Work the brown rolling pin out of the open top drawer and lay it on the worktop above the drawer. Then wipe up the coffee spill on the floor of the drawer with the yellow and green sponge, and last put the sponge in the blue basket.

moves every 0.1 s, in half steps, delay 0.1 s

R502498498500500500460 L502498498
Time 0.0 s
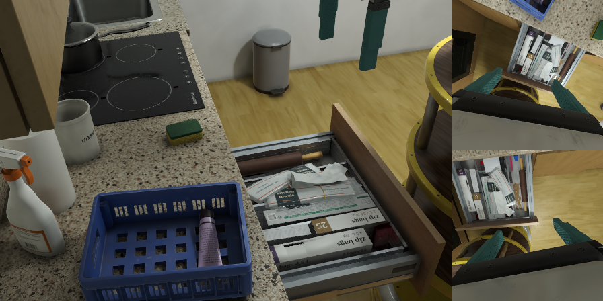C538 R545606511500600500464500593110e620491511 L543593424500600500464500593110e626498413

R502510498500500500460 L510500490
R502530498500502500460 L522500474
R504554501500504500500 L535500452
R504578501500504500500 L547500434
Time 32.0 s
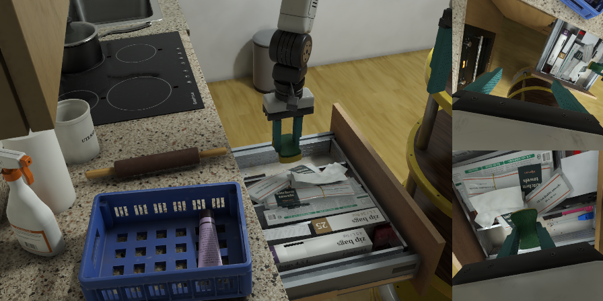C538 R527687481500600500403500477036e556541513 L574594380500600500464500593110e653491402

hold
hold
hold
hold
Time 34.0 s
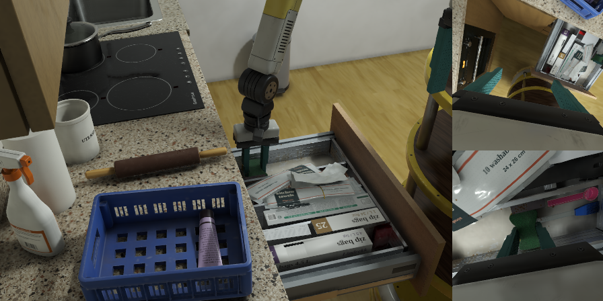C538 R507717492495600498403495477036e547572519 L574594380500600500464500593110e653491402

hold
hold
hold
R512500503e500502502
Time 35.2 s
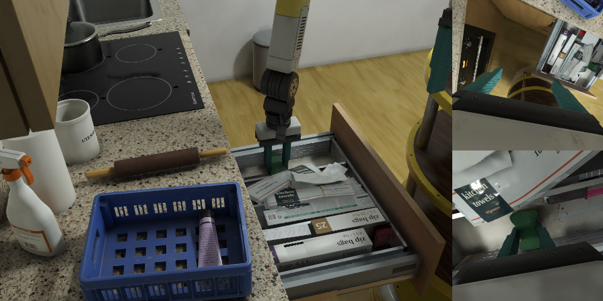C538 R525718497499600500403499477036e548567518 L574594380500600500464500593110e653491402

R567504512500500498500
R569504513e491494361
R572500516500500498500e499510342
R566498516
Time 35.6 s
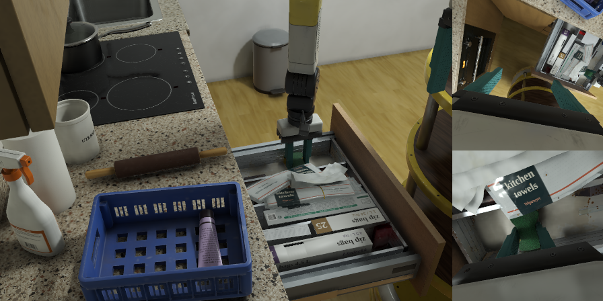C538 R539718500500600499403500477036e546563495 L574594380500600500464500593110e653491402

R552500513502504500500
R537502510502510500500
R523502505500516498500
R514500501500524498500
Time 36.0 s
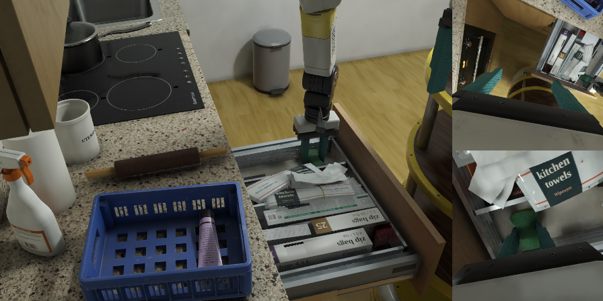C538 R549718503500600500402500483036e547566477 L574594380500600500464500593110e653491402

R510500500500532500500
R510500500500536500500
R508500500500538500500
R506500499500538500500
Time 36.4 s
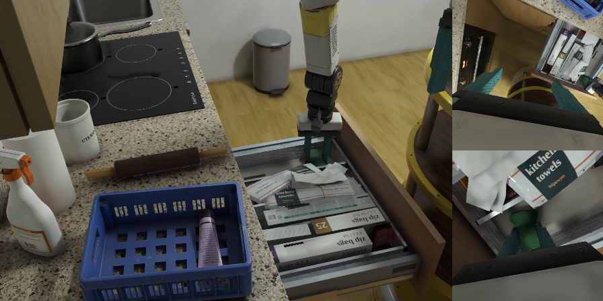C538 R551718503500600500400500507036e547565480 L574594380500600500464500593110e653491402

R504500499500538500500
R504500501500538500500
R506500501500536500500
R509500504500536500500
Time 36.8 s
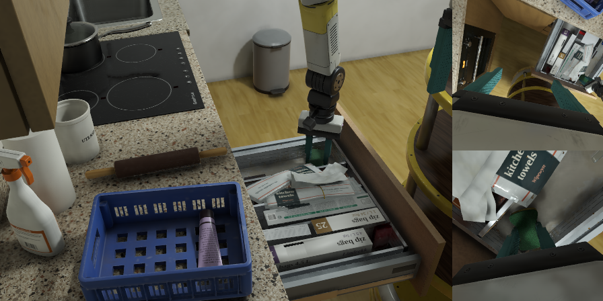C538 R552718503500600500407500536036e546564485 L574594380500600500464500593110e653491402

R511500504500538500500
R511500504500538500500
R513500505500536500500
R514500503500536500500
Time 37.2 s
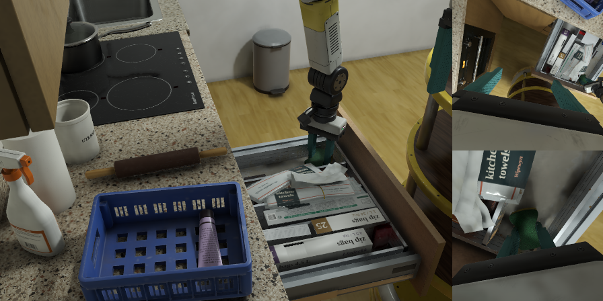C538 R554718504500600500421500561036e546564488 L574594380500600500464500593110e653491402

R512500503500538500500
R510500502500538500500
R508500502500536500500
R506500499498536500500
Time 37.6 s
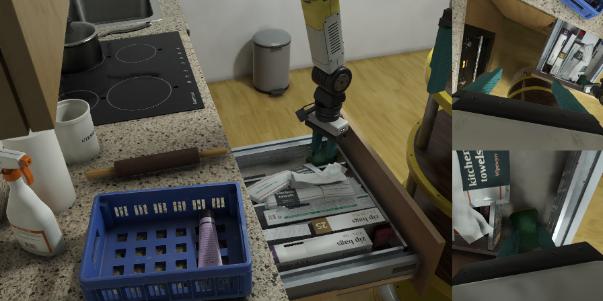C538 R556718504500600500441500581036e546563492 L574594380500600500464500593110e653491402

R506500493497538497500
R506500489497536497500
R507500485494534499500
R508502481492528498500
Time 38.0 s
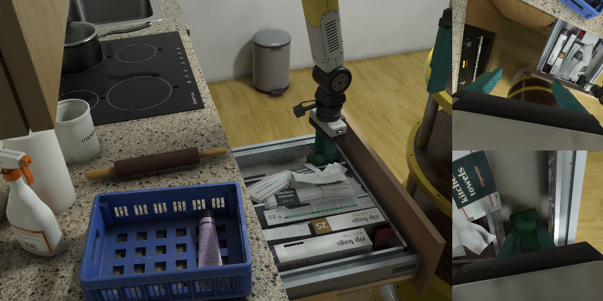C538 R557718503501600498466502594036e546563497 L574594380500600500464500593110e653491402

R509502477491518496500
R509502477491508496500
R505502487494502499500
hold
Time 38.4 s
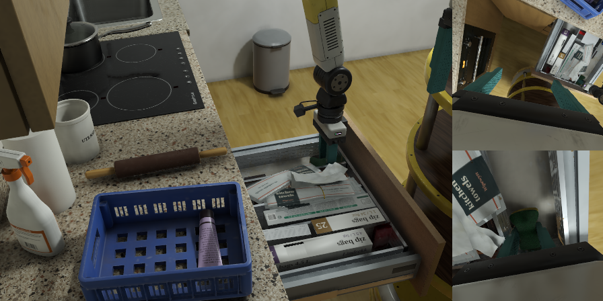C538 R558718499502600492478508597036e546563504 L574594380500600500464500593110e653491402

hold
hold
hold
hold
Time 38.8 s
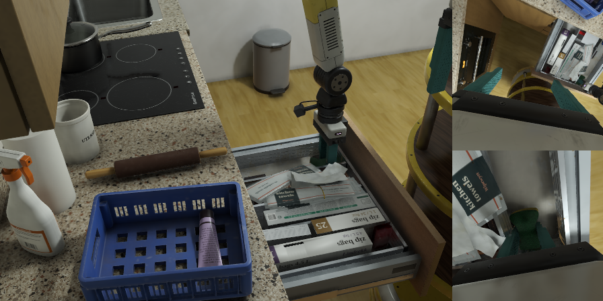C538 R558718499502600492478508597036e546563504 L574594380500600500464500593110e653491402

hold
hold
R498482502502500500500
R493460503506500501500
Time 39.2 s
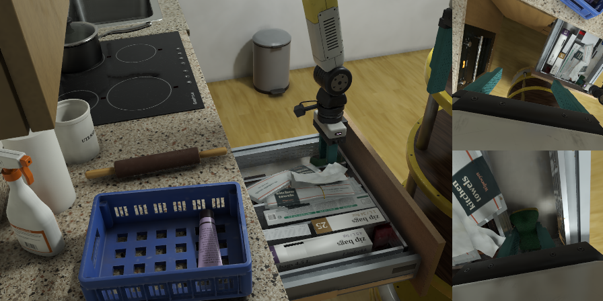C538 R558718499502600492478508597036e546563504 L574594380500600500464500593110e653491402

R489434502508498502500
R488412497506498501500
R487398493506500501500
R484394486
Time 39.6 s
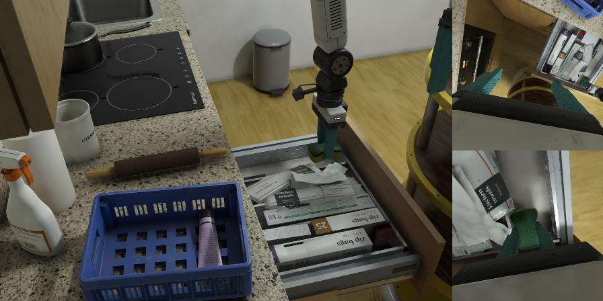C538 R555702498501600497477503597036e551549499 L574594380500600500464500593110e653491402

R480398471503500503500
R474404460
R467412446499500504500
R463420435497500505500
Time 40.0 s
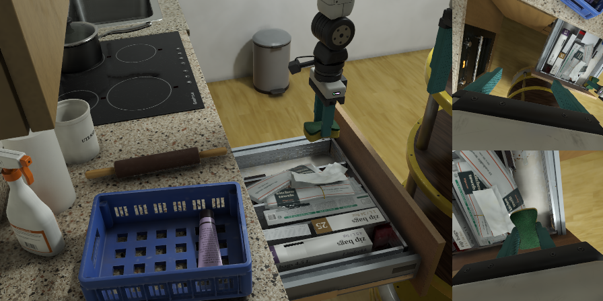C538 R550680491499600499478501597036e563527495 L574594380500600500464500593110e653491402

R460426428497500505500
R459430426497500505500
R457432425497500505500
R455434423497500505500
